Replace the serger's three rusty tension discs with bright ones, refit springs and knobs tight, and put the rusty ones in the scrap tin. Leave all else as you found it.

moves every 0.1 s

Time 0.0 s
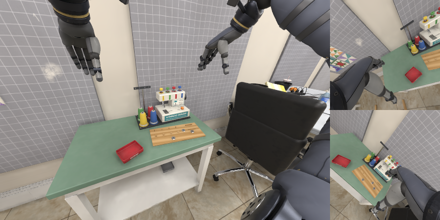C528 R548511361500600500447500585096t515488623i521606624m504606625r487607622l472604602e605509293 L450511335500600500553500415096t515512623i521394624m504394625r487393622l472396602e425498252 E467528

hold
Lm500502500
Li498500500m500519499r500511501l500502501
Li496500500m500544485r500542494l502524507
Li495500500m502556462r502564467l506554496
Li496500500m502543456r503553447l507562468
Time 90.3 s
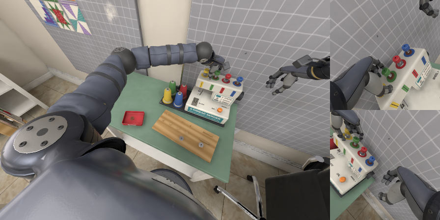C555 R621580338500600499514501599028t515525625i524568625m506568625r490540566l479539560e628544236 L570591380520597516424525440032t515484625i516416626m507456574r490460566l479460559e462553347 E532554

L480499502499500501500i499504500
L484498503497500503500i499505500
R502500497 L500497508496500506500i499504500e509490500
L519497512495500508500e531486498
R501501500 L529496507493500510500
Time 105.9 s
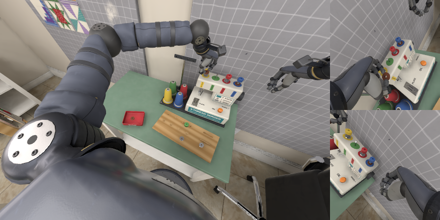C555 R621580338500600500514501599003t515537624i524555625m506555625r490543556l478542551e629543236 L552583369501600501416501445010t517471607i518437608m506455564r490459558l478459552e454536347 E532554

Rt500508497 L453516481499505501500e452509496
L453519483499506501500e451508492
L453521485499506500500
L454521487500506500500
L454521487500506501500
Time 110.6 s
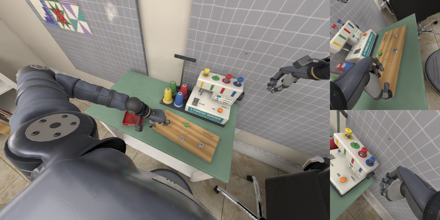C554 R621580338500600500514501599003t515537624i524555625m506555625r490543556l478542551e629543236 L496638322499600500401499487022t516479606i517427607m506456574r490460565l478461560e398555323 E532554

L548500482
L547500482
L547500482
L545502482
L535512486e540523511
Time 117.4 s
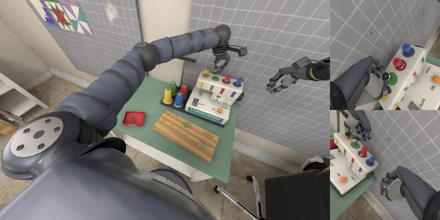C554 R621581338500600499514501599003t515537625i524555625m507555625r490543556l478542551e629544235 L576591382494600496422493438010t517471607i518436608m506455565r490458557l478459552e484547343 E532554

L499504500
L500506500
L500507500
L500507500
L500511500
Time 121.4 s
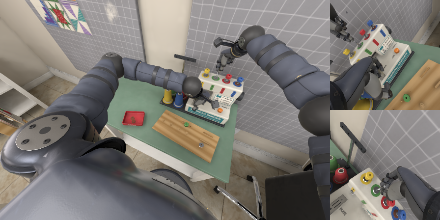C554 R577585381500600499514501599003t515537624i524556626m506556626r490543556l478542551e590544279 L549614340500600499424499435022t517479607i517427608m506456574r490460566l479461560e452557347 E532554

Rm500496498
hold
Lt500502503i499496505
Lt501510513i498486514
Lt502521517i498475516
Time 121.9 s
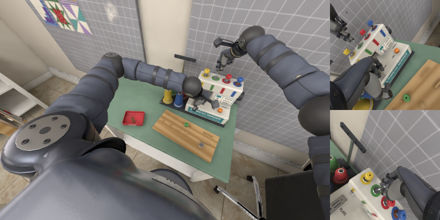C554 R577586381500600499514501599003t515537624i524555626m506555626r490543556l478542551e590544279 L549614340500600499424499435028t517482611i516422614m506456574r490460566l479461560e452557347 E532554

Lt499529513i500473510
hold
Lt497512500i501493499
Lt498505499
hold
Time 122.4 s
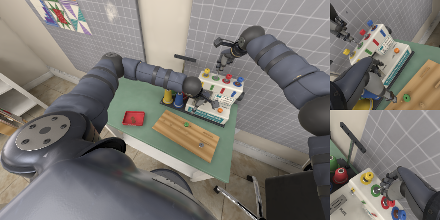C554 R577586381500600499514501599003t515537624i524555626m506555626r490543556l478542551e590544279 L549614340500600499424499435069t515511623i515397625m506456574r490460566l479461560e452557347 E532554

hold
R500501499 L496505497501497500500t500492501i500507501
L492511494501494500500t500488501i500512501
R500502500 L489515492500491500500t500489501i500511500
R500502500 L487517491500489500500t500488500
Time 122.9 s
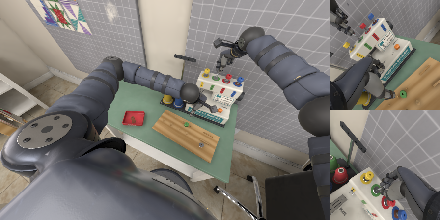C554 R577586381500600499514501599003t515537624i524555626m506555626r490543556l478542551e590544279 L545619337500600500431500428052t515500624i515410626m506456574r490460566l479461560e451560346 E532554

R500503500 L486518491500487500500t500488500i500507499
R500503500 L488517492500486500500t500488500i500511500
R500503500 L489517493500486500500t500488500i500512500
R500503500 L490518493500486500500t500499500i500501500e506512497
R500502499 L491521494500486501500t500494500i500504500m500500498r500500498l500500499
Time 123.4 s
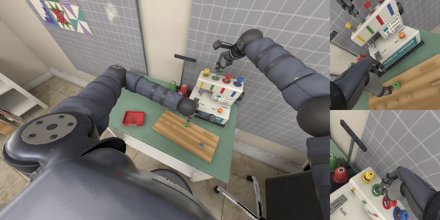C554 R577588381500600499514501599003t515537624i524555626m506555626r490543556l478542551e590545279 L539629333500600500453500412033t515487625i515420626m506456574r490460566l479461560e452568344 E532554

R500502499 L492523495500487501500t500498500i500504500m499500500r499500500l500501500
L494525496500490500500i500505500m500500501l500501500
L496526497500493500500t500501500i500501500m500500501r500500501l500500501
L498521499500496500500t500495499i500505499m500500499r500500499l500499499
L500515499t500497500i499501500m500500499r500500501l500499500e503505498
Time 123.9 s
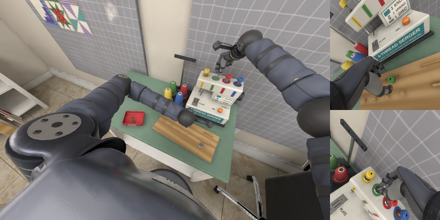C555 R577588381500600499514501599003t515537624i524555626m506555626r490543556l478542551e590545279 L536641332500600500466500406026t515482624i516426625m506456574r490460565l478461559e455577341 E532554

L500507500t500497500i500504500r500499500
Li500499500m500500501r500500501
R500500500 Li500499500
L500500500t500501500
R500501500 L500501500
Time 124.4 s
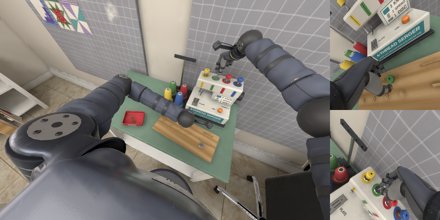C554 R577588381500600499514501599003t515537624i524555626m506555626r490543556l478542551e590545279 L536643332500600500466500406025t515481624i515425625m506456574r490460566l478460560e455577341 E532554

R500506500 L500508501
R500510500e501501499 L500514501
R500511500 L500515501
R501509500 L500511500
R501506500 L500506500
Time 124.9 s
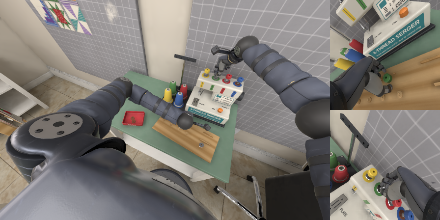C554 R577593381500600499514501599003t515537624i524555626m506555625r490543556l478542551e590547279 L536649332500600500466500406026t515482624i515425625m506456574r490460566l478460560e455580340 E532554

hold
hold
R500501500t501506498i500498499m500497499 Lt500496500i500504500
Rt500502500i500499500m500499500 Lt500495500i500505500
Rt500499500i500501500m500501500 Lt500495500
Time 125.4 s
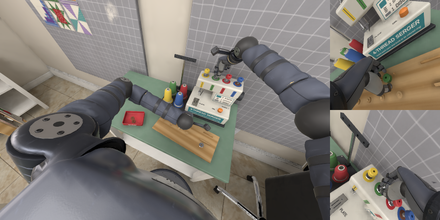C554 R577593381500600499514501599004t515536625i524556626m506556626r490543556l478542551e590547279 L536649332500600500466500406021t515478624i515427625m506457574r490460566l478460560e455580340 E532554

Rt500498500i500502500m500502500 Lt500495500i500505500
Rt500497500i500504500m500504500 Lt500496500i500505500
Rt500496500i500505500m500505500 Lt500496500i500505500
Rt500490500i500511500m500511500r500500503l501499504 Lt500496500i500506500
Rt500492500r500499504l500499503 Lt500496500i500506500
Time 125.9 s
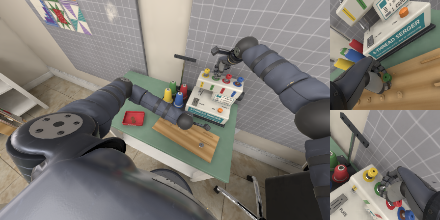C554 R577594381500600499514501599020t515529625i524564626m506564626r490543558l478541553e590547279 L536649332500600500466500406013t515473624i515432626m506457574r490460566l478460560e455580340 E532554

Rr500498507l501498506 Lt500496500i500507500
Rl500500503 Lt500498500i500505500
Rr500500503l500500503 Lt500495499i501508498m500500499r500500499
Rr500500502l500500502 Lt501490497i502512496m500500497r500500497l501500498
R500499500r500500502 L500501499t501485495i502516494
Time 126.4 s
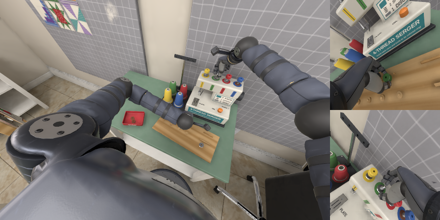C554 R577594381500600499514501599028t515525625i524568626m506568626r490541564l478540558e590547279 L536649332500600500466500406010t515472625i515435626m506456573r490460565l479460559e455580340 E532554

R500494500 L500497499i502514495m500500497r500500497l501500497
R500487500r500500502l501500501 L500492500t501484496i502515496m500500497r500500497
R501478499r500499501 L500483501m500500497r500500497l501500498
R504472497 L501475501m500500497r500500497l501500498
R515473488l500499501 L503466503e503482507
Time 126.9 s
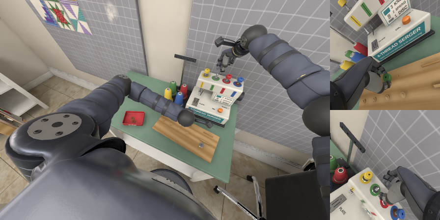C555 R579583380500600500514500599028t515525625i524568626m506568626r490540566l479540559e591543278 L536640332500600500466500406010t515471624i515435626m506456568r490460561l479460555e455578341 E532554

R527479478 L506458507m500500497r500500497l500500498e504476509
R537489471 L511454512
R541497469 L516454517m500500497r500499497l500500498
R541501468e536501469 L519456522
R540501468 L520458524m500499497l500499498
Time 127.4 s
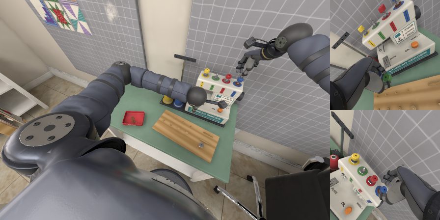C555 R599579364500600500514500599028t515525625i524568626m506568626r490540566l478539560e610541264 L544615341500600500466500406010t515471625i515435626m506456565r490460557l479460553e458565345 E532554

R540500468 L520458524e515476504
R540501468 L520458524r499499499e513474504
R541501468 L520458524
R540500468 L521459524r500498499l500499499
R540500469 L521459526
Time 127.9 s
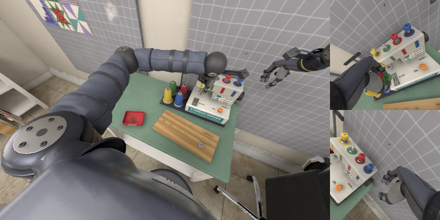C554 R621579346500600500514500599028t515525625i524568626m506568626r490540566l478539560e624544245 L555592355500600499466499406010t515471625i515435626m506455563r490458556l478459551e466552347 E532554

R540501469e515500469 L522462527e510489499
R540501468 L525469531e523481497
R539500469 L529477535
R536501472 L531486538
R532500476 L530496538
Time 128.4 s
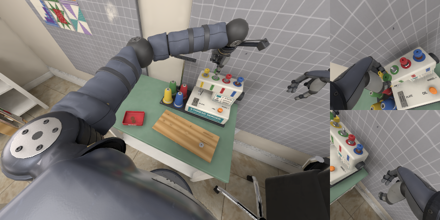C554 R642580330500600500514500599028t515525625i524568626m506568626r490540566l478539560e631545229 L571579374500600499466499406010t515471625i515435626m506455563r490457556l478458551e480544344 E532554

R523500482 L524507531
R515500488 L516515522
R507499494 L507518511
L502515503
L500508500
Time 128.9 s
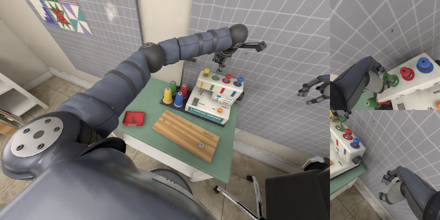C555 R648580325500600500514500599028t515525625i524568626m506568626r490540566l478539560e632546224 L577586381500600499466499406010t515471625i515435626m506455563r490457556l478458551e490546341 E532554

hold
hold
hold
L499501500
L498502500
L499503500
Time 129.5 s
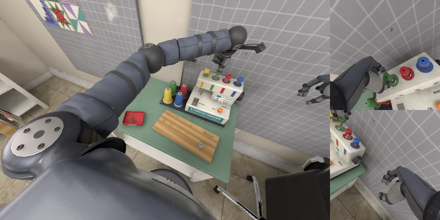C554 R648580325500600499514501599028t515525625i524568626m506568626r490540566l478539560e632546224 L577587381500600500466500406010t515471625i515435626m506455563r490457556l478458551e489547341 E532554

L500504500
L500505500
L499505500500503500500
L499503500500519500500e486500506
L499501500500537500500
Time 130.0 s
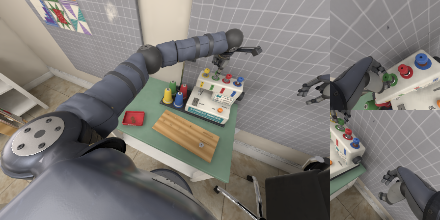C554 R648580325500600500514501599028t515525625i524568626m506568626r490540566l478539560e632546224 L577589381500600500454500411010t515471625i515435626m506455563r490457556l478458551e486548342 E532554

R499500500 L499501500500544500500
L499500501500542499500t500485495i503516495r499499500
L500500501500526499500
L500500500500509500500
L500500500500502500500
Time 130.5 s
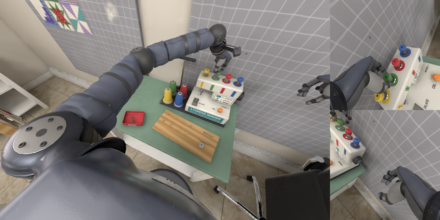C554 R648580325500600499514501599028t515525625i524568626m506568626r490540566l478539560e632546224 L577589382500600500414500450010t516471624i516435626m506455563r490457556l478458551e480551344 E532554

Lt499485496
hold
hold
hold
L499500500500498500500t500492498i501508498
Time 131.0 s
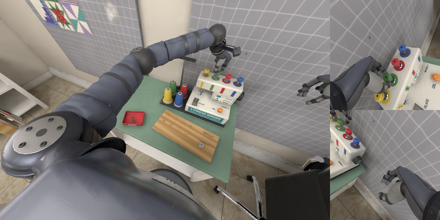C554 R648580325500600499514501599028t515525625i524568626m506568626r490540566l478539560e632546224 L577589382500600500414500450010t516471624i516435626m506455563r490457556l478458551e480551344 E532554

L499501500500496499500t501500500i500501500
L496503499504497494500t500502500i500499500
L493506496508498489500t500503500i500497500
L491508491509497487500t500504500i500497500
L490507485508496487500t500508500i500494499m500501503r500501502l500501501e465515503
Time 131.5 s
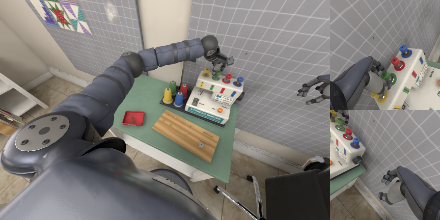C555 R648580325500600499514501599028t515525625i524568626m506568626r490540566l478539560e632546224 L575591379516598512419520445019t516475625i515425627m506455563r490457556l478458551e470556346 E532554

L491504481505495491500t500510500i501492499m500501507r500502505l501502505e477508502
L492502480501495497500i501498498m500502507r500501504l500501504
L489501485500495500500m500501507r500502506l501502504
L484499493500494500500i500509499m500500505r500501505l501501504
L482499504500493500500i499510499l501501504
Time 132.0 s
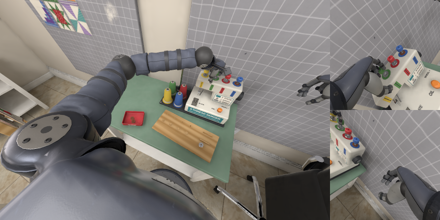C554 R648580325500600500514500599028t515525625i524568626m506568626r490540566l478539560e631546225 L570591372521597516425526439031t516484625i518417625m506457573r490459564l479461557e460559347 E532554

R497499502 L483500514500493500500i498510499m500499502l500499503
L489502521500492501500i497506500r500500502l500500502
L501503520500493501500i497498501
L513502513500494500500i497496501
R503501498 L519500504500494500500i498496501
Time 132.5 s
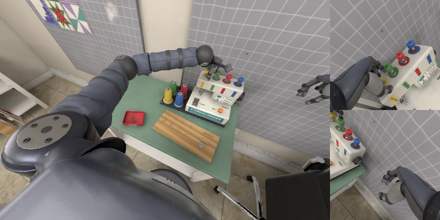C555 R648580325500600499514501599028t515525625i524568626m506568626r490540566l478539560e632546224 L570592380518597518433526430027t516484625i514426625m506456574r490459566l478461560e463559346 E532554

L519499494500494500500i499496501
L515499487500495500500i501497501
L509499482500495500500
L502499480500495500500i502504500
L494499482500495500500i502508499e498497501
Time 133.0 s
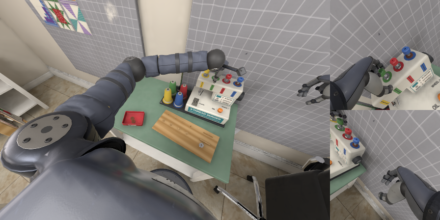C555 R648580325500600499514501599028t515525625i524568626m506568626r490540566l478539560e632546224 L574592373516597520440526424034t516484625i515413626m506456574r490459566l478461560e470560345 E532554

L486499488500495500500i501512499e492497502
L481499499500494500500i500513499
R497498502 L480500510500493500500i499511499
L486502517500493501500t499500500
R499501503 L497502519500493501500i498499500
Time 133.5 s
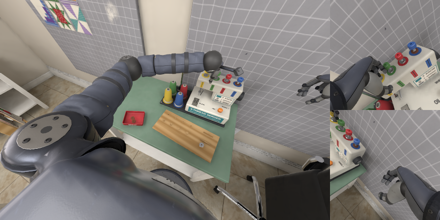C554 R648579325500600500514500599028t515525625i524568626m506568626r490540566l478539560e633546224 L569592375514597522449526418025t515484625i517431624m506456574r490459566l478461560e468560346 E532554

L509501515500494500500i498496501
R502501498 L517501508500494500500i498494501
L519500500500494500500i498493501
R501500499 L519500491500495500500i500494500
L515499484500496500500i501498500
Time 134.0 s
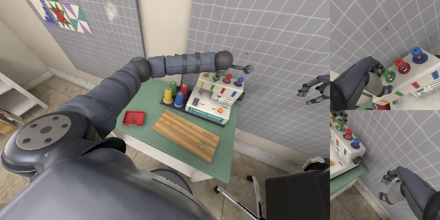C555 R648580325500600499514501599028t515525625i524568626m506568626r490540566l478539560e632546224 L576592377511597523459526413032t515484625i513417625m506456574r490459566l478461560e478560343 E532554

L508499480500496500500
L498499481501495500500i502507500
L489499485501495500500i501511500
L483499494500494501500i499513500e494499502
R497498501 L479499504500493501500i498512499e491497503
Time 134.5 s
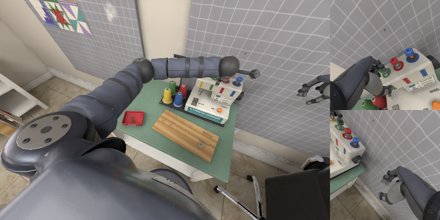C554 R648580325500600500514500599028t515525625i524568626m506568626r490540566l478539560e631546225 L573592370509597524466526410028t515484624i517425626m506456574r490459566l478461560e479560343 E532554

L482501514500492501500i498507499e493498502
R497500503 L491502519499493500500i498500499
R500501501 L503502518499493500500i498496500
L512501513500494500500i498494501
R503501498 L511500505i499495501
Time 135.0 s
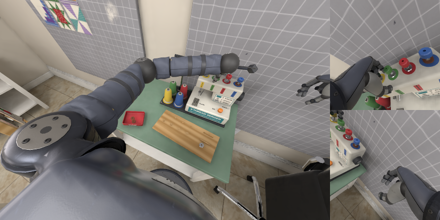C555 R648580325500600499514501599028t515525625i524568626m506568626r490540566l478539560e632546224 L573593378506597525477526406028t515484625i514426625m506456574r490459566l478461560e482560342 E532554

L505499500i500495501
Li501497500
hold
L502499499
L509499498500499500500i501500500
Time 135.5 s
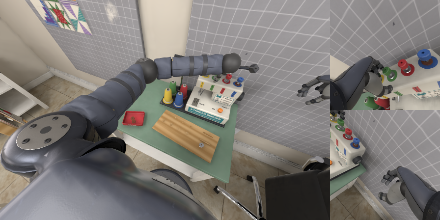C555 R648580325500600499514501599028t515525625i524568626m506568626r490540566l478539560e632546224 L574592378506597525477526406030t515484624i514421625m506456574r490459566l478461560e484560342 E532554

L515499495500497500500
L515499488500497500500i502502500
L510499483500497500500
L500499482500497500500i501508500
L491499483500497500500i500510500
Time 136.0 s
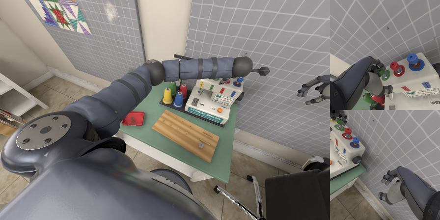C555 R648580325500600499514501599028t515525625i524568626m506568626r490540566l478539560e631546224 L578592371505597525483526405032t514484624i517417626m506456574r490459566l478461560e490560339 E532554

R498498499 L483500491500496501500i499511500e492499504
R497498501 L479501502500495501500i499508499
L483501511500495500500i498502500
L490502517500495500500
L499502518500495501500i498495501
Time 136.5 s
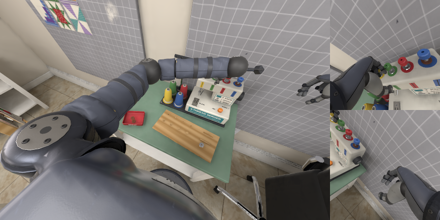C554 R648579325500600500514500599028t515525625i524568626m506568626r490540566l478539560e632546225 L572592374503597526490526404025t515484625i515432625m506456574r490459566l478461560e487559341 E532554

R502501499 L509502516500496501500i498491501
L517501509500497500500i499491500
R501501500 L521501500500497500500i500493500
L518500491500497500500
L512499483500497500500i502501500
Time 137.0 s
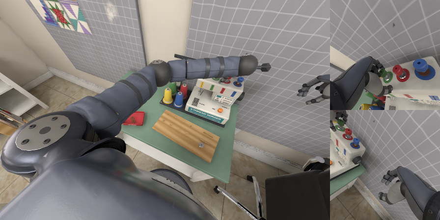C555 R648580325500600499514501599028t515525625i524568626m506568626r490540566l478539560e632546224 L579592375501597526497526403033t515484624i513414625m506456574r490459566l478461560e496558336 E532554

L506499477500497500500i502506500
L499499473500497500500i501511500e505501497
L485499480500496500500i499513500e492501504
L473499494500496500500i499509499
L473501512500496500500i500501500
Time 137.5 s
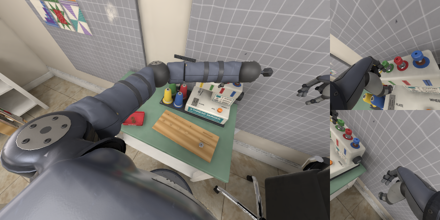C554 R648580325500600500514500599028t515525625i524568626m506568626r490540566l478539560e632546225 L573592368500597526503526403028t515484624i515425625m506456574r490459566l478461560e495560337 E532554

R499501502 L482501523500496500500
L500500523500496501500
R501500499 L516499517500497501500i500499500
L521499509i500499500
L518500503
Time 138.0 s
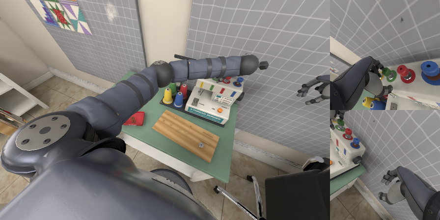C554 R648580325500600499514501599028t515525625i524568626m506568626r490540566l478539560e632546224 L576593377497597525508526404031t515484625i514420625m506456574r490459566l478461560e498559335 E532554

L515500497
L514499494499500499500i501504500
L512497500493500499500i501505500
L508495508487501499500i501507500
L494495514484500498500
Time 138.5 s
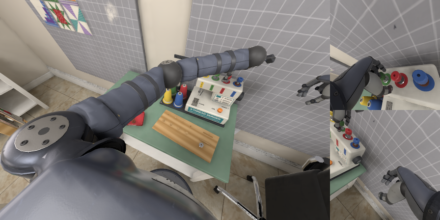C554 R648580325500600500514500599028t515525625i524568626m506568626r490540566l478539560e632546225 L581592379498599512508512401029t515484624i515423625m506456574r490459566l478461560e505556331 E532554

L482496515484500498500i499500500
L485498511490500499500i500499500
L495499504i500498500
L501499499i500499500
hold
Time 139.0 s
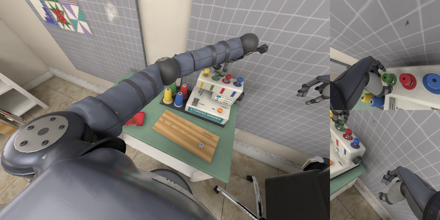C554 R648580325500600499514501599028t515525625i524568626m506568626r490540566l478539560e632546224 L577591382499600500509500400029t515484625i515422625m506456574r490459566l478461560e502554333 E532554

hold
hold
L498500501
hold
L499500500
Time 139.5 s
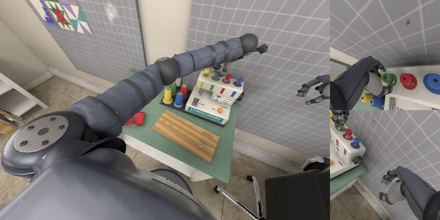C554 R648580325500600499514501599028t515525625i524568626m506568626r490540566l478539560e632546224 L577591382499600500509500400029t515484625i515423625m506456574r490459566l478461560e502554333 E532554

hold
hold
hold
Lt500495500i500505500
L501499500
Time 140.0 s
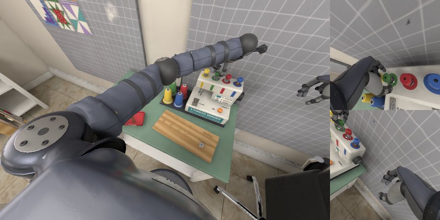C554 R648580325500600499514501599028t515525625i524568626m506568626r490540566l478539560e632546224 L576591382499600500509500400026t515482625i515425625m506456574r490459566l478461560e502554333 E532554

Lt500495500i500505500
Lt500495500i500505500
Lt500496500i500505500
Lt500496500i500505500
Lt500495500i500506500
